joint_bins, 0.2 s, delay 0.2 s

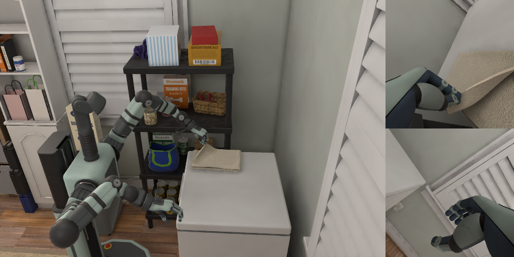R joints 155 66 62 137 72 14 -28, 458 -260 187, 38 -5 -92, 92 9 37, 44, tips 12 11 105, 17 68 105, 4 68 105, -10 68 102. L joints 147 15 -42 100 -48 -4 -39, 536 409 93, 23 6 -97, -92 33 -19, 0, tips 12 -35 105, 19 -38 104, 3 -43 106, -11 -38 102. Torso joints 585. Camera 641 -1144 1127, -9 85 -51, 100 9 -3

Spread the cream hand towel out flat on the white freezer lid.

128 128 128 128 128 128 128 139 128 128 128 128 128 128 128 128 128 128 128 128 128 128 128 128 128 128 128 0 128 128 128 128 128 128 128 128 128 128 128 128 128
